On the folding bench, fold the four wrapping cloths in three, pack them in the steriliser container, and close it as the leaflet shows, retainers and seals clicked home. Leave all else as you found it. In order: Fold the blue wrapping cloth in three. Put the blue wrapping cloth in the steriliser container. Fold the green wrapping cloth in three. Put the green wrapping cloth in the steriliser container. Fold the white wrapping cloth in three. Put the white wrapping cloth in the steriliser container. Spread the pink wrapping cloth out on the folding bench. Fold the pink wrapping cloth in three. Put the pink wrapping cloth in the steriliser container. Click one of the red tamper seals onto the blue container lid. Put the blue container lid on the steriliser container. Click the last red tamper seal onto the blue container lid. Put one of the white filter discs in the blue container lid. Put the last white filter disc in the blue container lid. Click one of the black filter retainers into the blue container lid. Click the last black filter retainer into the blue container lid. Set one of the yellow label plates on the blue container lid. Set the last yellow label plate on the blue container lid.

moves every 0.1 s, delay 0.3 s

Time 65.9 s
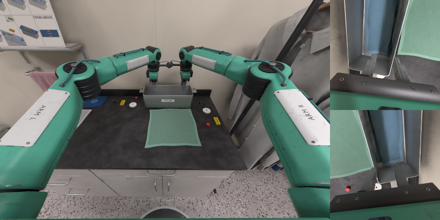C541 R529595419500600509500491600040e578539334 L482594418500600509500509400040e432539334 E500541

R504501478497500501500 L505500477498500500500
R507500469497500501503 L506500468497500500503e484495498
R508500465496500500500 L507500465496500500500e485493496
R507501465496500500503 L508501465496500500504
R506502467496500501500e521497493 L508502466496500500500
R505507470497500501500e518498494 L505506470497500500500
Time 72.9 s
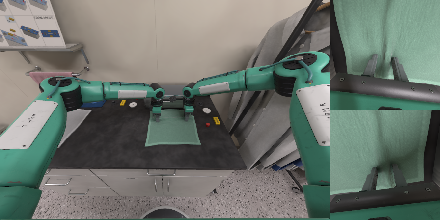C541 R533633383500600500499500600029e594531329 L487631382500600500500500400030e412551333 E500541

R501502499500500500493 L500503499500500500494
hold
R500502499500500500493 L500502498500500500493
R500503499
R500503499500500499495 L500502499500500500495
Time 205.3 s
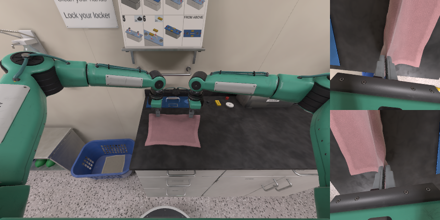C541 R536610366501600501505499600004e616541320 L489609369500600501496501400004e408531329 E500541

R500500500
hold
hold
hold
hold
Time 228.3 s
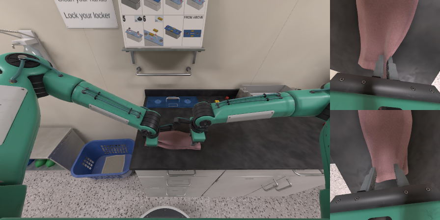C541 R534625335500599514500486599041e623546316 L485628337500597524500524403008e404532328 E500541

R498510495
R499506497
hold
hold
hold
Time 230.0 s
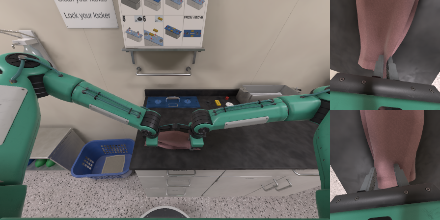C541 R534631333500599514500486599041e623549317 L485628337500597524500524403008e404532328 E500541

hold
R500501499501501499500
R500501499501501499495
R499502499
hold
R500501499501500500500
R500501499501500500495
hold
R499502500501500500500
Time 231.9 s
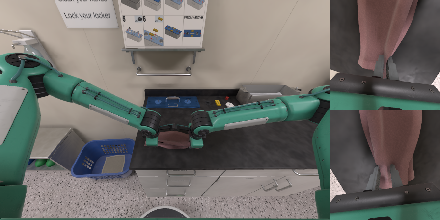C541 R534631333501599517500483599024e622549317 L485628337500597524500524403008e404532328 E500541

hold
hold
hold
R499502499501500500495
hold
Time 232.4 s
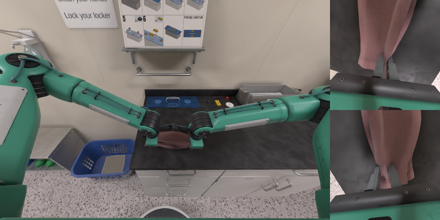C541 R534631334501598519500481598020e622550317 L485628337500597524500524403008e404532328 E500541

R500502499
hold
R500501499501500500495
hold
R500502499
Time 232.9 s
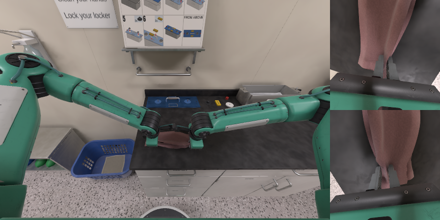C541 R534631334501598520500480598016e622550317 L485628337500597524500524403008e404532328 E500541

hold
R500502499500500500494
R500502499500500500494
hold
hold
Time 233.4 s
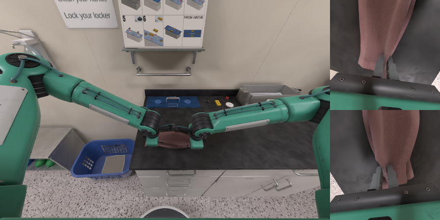C541 R534631334500598521500479598008e622550317 L485628337500597524500524403008e404532328 E500541

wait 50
R500497500 L499496500
R500493502 L500493501
R499490503501500500500 L500491502499500500500
R499489503 L500491502
R499489503501499500500 L500491501e500493498
R500489503 L500492501500500500500
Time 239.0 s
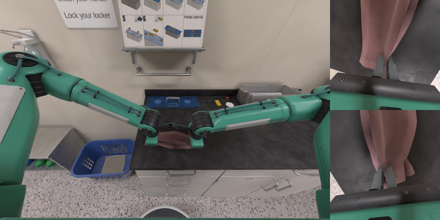C541 R533629334500598521500479598008e623548317 L485626338500597523500523403008e403530327 E500541

R500493501 L500495500
hold
L499499499
hold
hold
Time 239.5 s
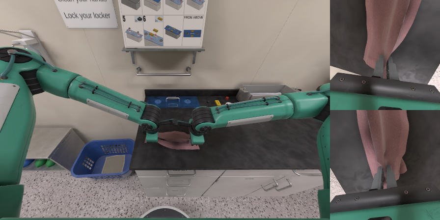C541 R533625336500598522499478598008e623547316 L485623339500597523500523403008e403528326 E500541

R500502499501500499500 L500503497
R500505500 L500506496
R499507500501500500500 L500507495
R499507500 L500507495501500500500
R500506500502500500500 L500507494
R500506500 L500507494
L500504496501500500500
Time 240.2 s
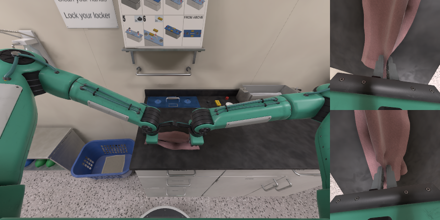C541 R533627336500597523499477597008e622548317 L485626337500597523500523403008e404530327 E500541

hold
hold
hold
hold
R500500499500501500505
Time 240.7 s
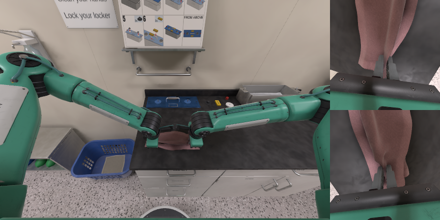C541 R533629336500597524499476597008e622549317 L486628336500597524500524403008e405531328 E500541

R500500499499501500510
hold
R499500499499500500508
R500499499499500500500
R500499499499500501509
R500499499498500501500
hold
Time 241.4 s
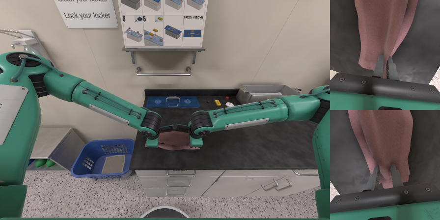C541 R533630336501597523500477597026e622549317 L486628336500597524500524403008e404531328 E500541

R500495498498500500500
R501491497497500500503
R501489496497500500500
R502489496497500500500
R502489496497500500500
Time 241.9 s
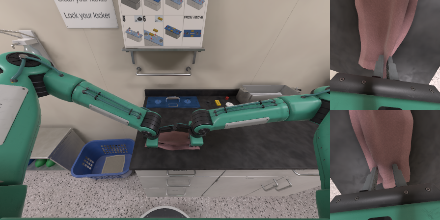C541 R534628336500598519500481598038e623549316 L486628336500597524500524403008e404531328 E500541

R501490497498500500500e501492498
hold
R500498498499500499503
R500499499
R500499499500500500500
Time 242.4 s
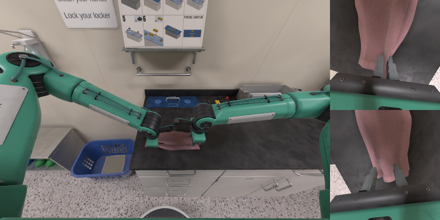C541 R535623335500599515500485599038e624545315 L486628336500597524500524403008e404531328 E500541

hold
hold
hold
R501501509496500500496
R503503519493499500493
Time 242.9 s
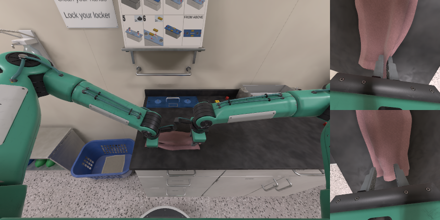C541 R535623334500599514500486599041e624545315 L486628336500597524500524403008e404531328 E500541

R504504523491499500500
R504504521491500500500
R502505512495500500500
R500507503 L499499499
R500509499
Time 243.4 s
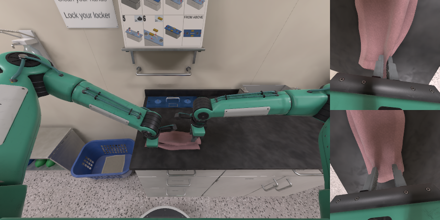C541 R536625342500600503499497600034e623547316 L486628336500597524500524403008e404531328 E500541

R500508499
R500505499
hold
R499500499
hold
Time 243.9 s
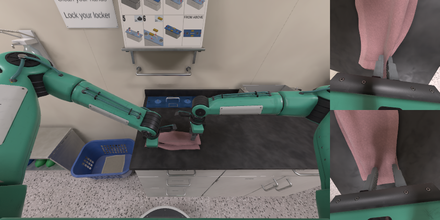C541 R536629344500600500499500600034e623549317 L485628336500597524500524403008e404531328 E500541

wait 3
R500500499
R500501499
hold
hold
R499501499
hold
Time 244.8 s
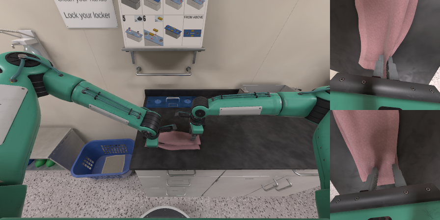C541 R536629344500600500499500600034e622550317 L485628336500597524500524403008e404531328 E500541

hold
hold
R500500499500500500494
R500501499
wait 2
R499500500500500500494
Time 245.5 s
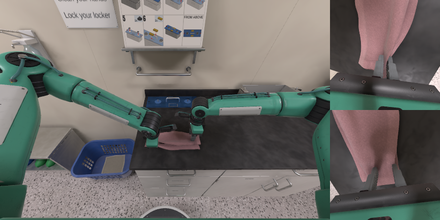C541 R537630344500600500499500600028e622550317 L485628336500597524500524403008e404531328 E500541

hold
R500501499500500500495
R500501499
R500501499501500500494
hold
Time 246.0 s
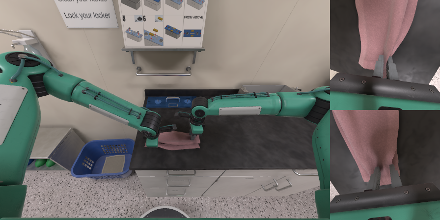C541 R536630344500600500499500600018e622550317 L485628336500597524500524403008e404531328 E500541

R500501500500500500494
R500501500500500500494
hold
hold
hold
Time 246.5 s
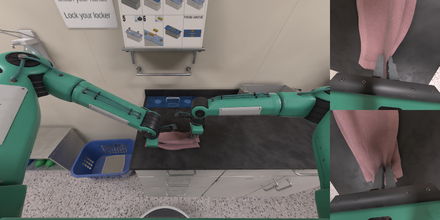C541 R536630344500600500499500600005e622550317 L485628336500597524500524403008e404531328 E500541

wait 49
R499495498
R499491497
R499490497
R499489497
R499488497
R499487497500501500500
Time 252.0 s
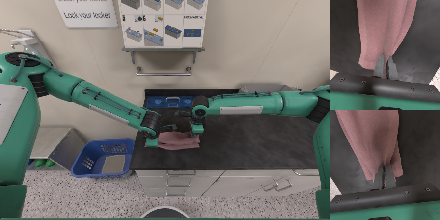C541 R536627344500600500499500600005e623549317 L485628336500597524500524403008e404531327 E500541

R499488497
R500489497
R500493498
hold
R499499499
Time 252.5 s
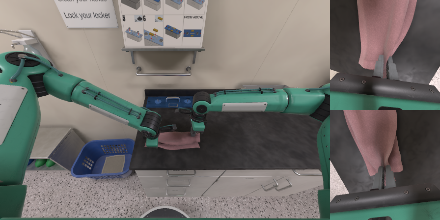C541 R536621342500600500500500600005e623546316 L485628336500597524500524403008e404531328 E500541

hold
R499498498
R500495492
R500491486
R499488483
R499488484
R500492485e502494497
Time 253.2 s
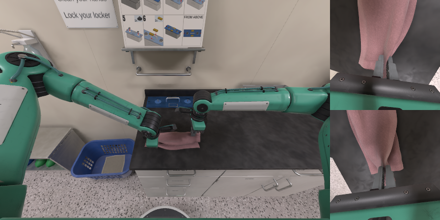C541 R536619340500600500500500600005e624545315 L485628336500597524500524403008e404531327 E500541

R500496487e501495498
R499498488
R499498488
R500498488
R500498488
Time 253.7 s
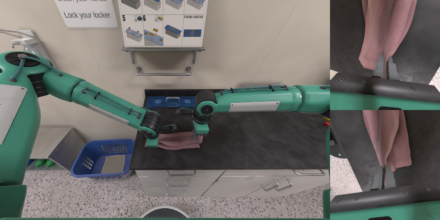C541 R536615333500600500500500600005e626542313 L485628336500597524500524403008e404531328 E500541

hold
R499499497
hold
hold
R500499499
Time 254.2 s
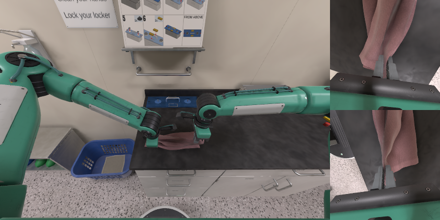C541 R536615328500600500500500600005e626542313 L485628336500597524500524403008e404531328 E500541

R500499499500499500500
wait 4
R500503501
R500508504
R500510506
R500509506
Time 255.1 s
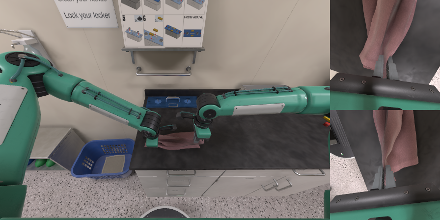C541 R536615329500600500499500600005e626543313 L485628336500597524500524403008e404531328 E500541

R500509508
R499509510
R499508511
R500508511
R500507511
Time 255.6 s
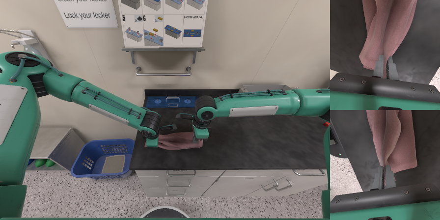C541 R536621333500600500499500600005e625546314 L485628336500597524500524403008e404531328 E500541

R500506511
R499506512e496502504
R499506511e495502504
R500503507e498500502
hold
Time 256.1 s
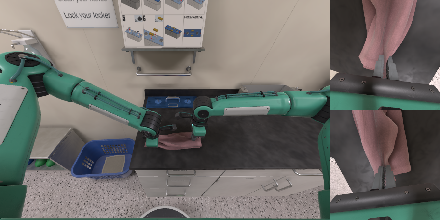C541 R536625339500600500499500600005e624548316 L485628336500597524500524403008e404531328 E500541

hold
hold
hold
R499501503
R499502506
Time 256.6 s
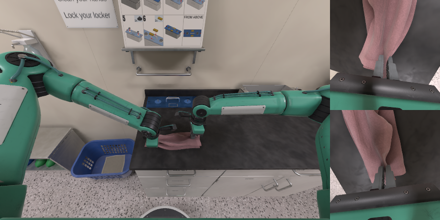C541 R536626342500600500499500600005e623548316 L485628336500597524500524403008e404531328 E500541

R499503507
R499503506
R499504507
R499504506500500500504
R499502504
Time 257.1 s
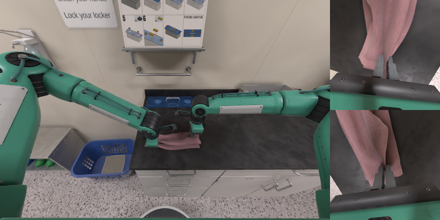C541 R536628345500600500499500600005e622549317 L485628336500597524500524403008e404531328 E500541

R500501501500500500508
R500500500
R500500499500500500509
hold
R499499499500500500509
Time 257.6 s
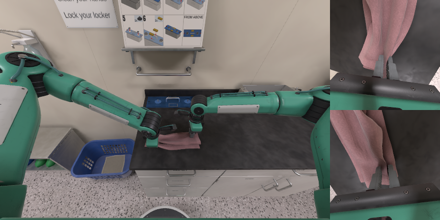C541 R536629347500600500499500600016e621550318 L485628336500597524500524403008e404531328 E500541

hold
R500497499501500500503
R499493496502500500500
R499488494503500500503
R498485493503500500500
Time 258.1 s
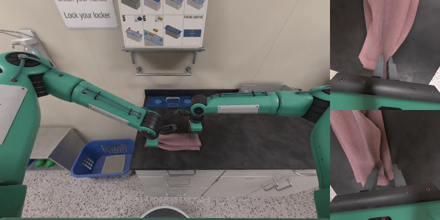C541 R536629347500600500499500600037e622550318 L485628336500597524500524403008e404531327 E500541

R498486491504500500500
R498492488505500500500
R498499484505500500500
R498502482505500500500
R498502483505500500500e501498499
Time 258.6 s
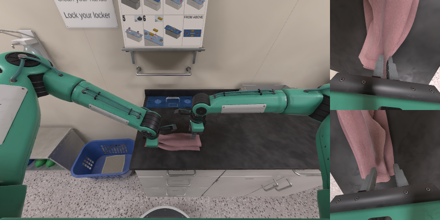C541 R535623343500600507499493600040e623547316 L485628336500597524500524403008e404531328 E500541

R498501489
R498500495
hold
hold
R500506494503500499500
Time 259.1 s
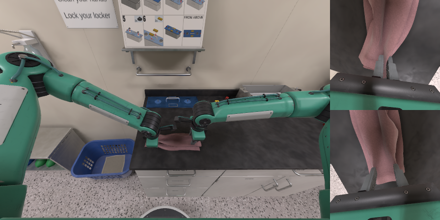C541 R535624337499599513499487599040e624547316 L485628336500597524500524403008e404531328 E500541

R499511489505501499500
R499511491
R499507497501500500500
R500506499
R500506499
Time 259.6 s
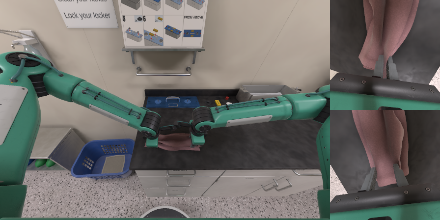C541 R534628334500598518500482598040e623549316 L485628336500597524500524403008e404531328 E500541

hold
hold
hold
hold
R499496499502500500500
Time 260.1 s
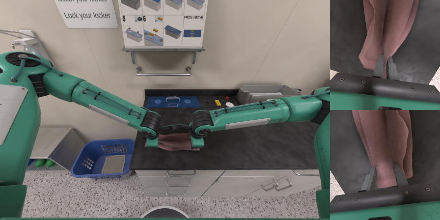C541 R534630334500598518500482598039e623550317 L485628336500597524500524403008e404531328 E500541

R499493498504500500500
R499494496505500500500
R499498494504500500500
R500501496
R500503498501500500500
R500504498
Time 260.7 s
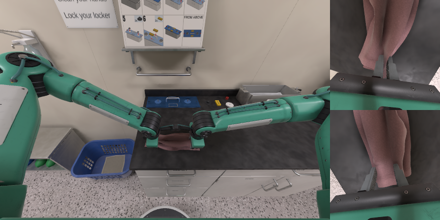C541 R534628333500597523500477597040e623549316 L485628336500597524500524403008e404531328 E500541

R499504498
R499502499
hold
hold
R500500499501500500500
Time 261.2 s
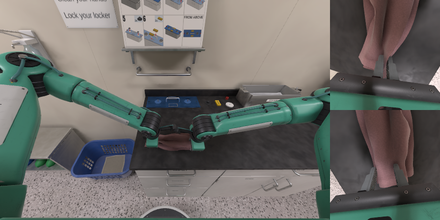C541 R534630332500597524500476597039e623551317 L485628336500597524500524403008e404531328 E500541

R500501499503500500500
R499502500504499500500
R499501500503500500500
R500501499502500500500
R500502500
R500502500500500500496
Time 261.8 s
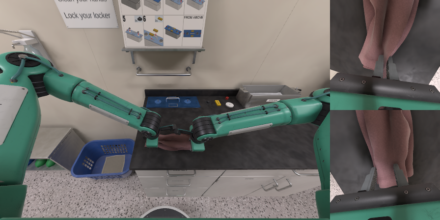C541 R534630333500596528499472596039e623551317 L485628336500597524500524403008e404531328 E500541

hold
hold
hold
R500501500501500500496
R500502500502500500500
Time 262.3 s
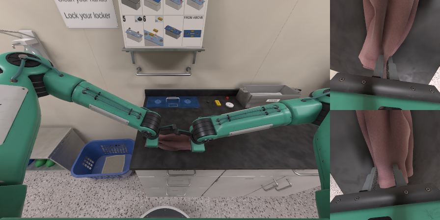C541 R534630333500596529499471596035e623551317 L485628336500597524500524403008e404531328 E500541

R499501500503500500496
R499501500503500500500
R500502500503500500496
hold
R500501499502500500500
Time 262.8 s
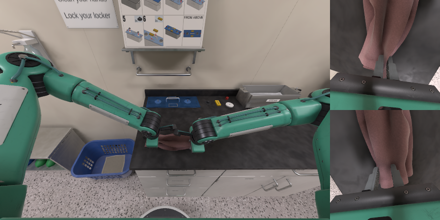C541 R534631333500595532499468595027e623552317 L485628336500597524500524403008e404531328 E500541

hold
hold
hold
R500502500500500500496
hold
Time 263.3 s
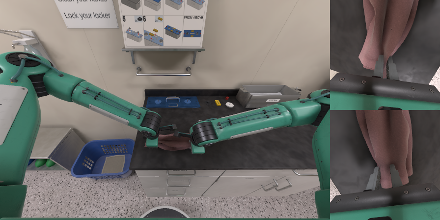C541 R534631333500594534499466594023e623552317 L485628336500597524500524403008e404531328 E500541

R500501500500501500496
R500501500501501500500
R500502500502500500495
hold
hold
hold
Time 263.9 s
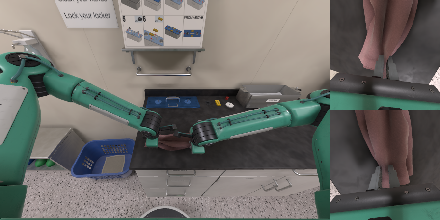C541 R534631333500594535500465594013e623552317 L485628336500597524500524403008e404531328 E500541

R500502499499500500495
hold
hold
hold
R500502499500500500496
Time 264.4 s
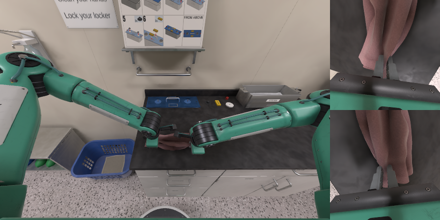C541 R534631333500593536500464593011e623552317 L485628336500597524500524403008e404531328 E500541

hold
R500503499499500499495
R500502499499500499495
hold
hold
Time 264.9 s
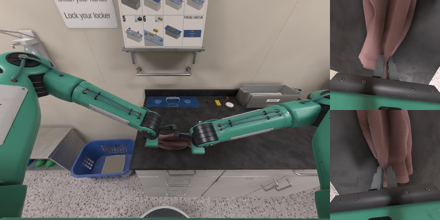C541 R534631333500593536500464593007e623552317 L485628336500597524500524403008e404531328 E500541

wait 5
R500498499498500500500 L500495499
R499493499496500500500 L500491499
R499490499495500500500 L500490498
R499488499495500500500 L499490498
R500487500496499500500 L499490498
R500488500496500500500 L500490498500499500500
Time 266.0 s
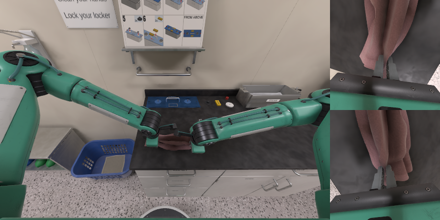C541 R534629333500594533500467594007e623551316 L486626336500597524500524403008e404530327 E500541

R499493499 L500493499
R499497499499500500500
hold
hold
R500505505497500500500
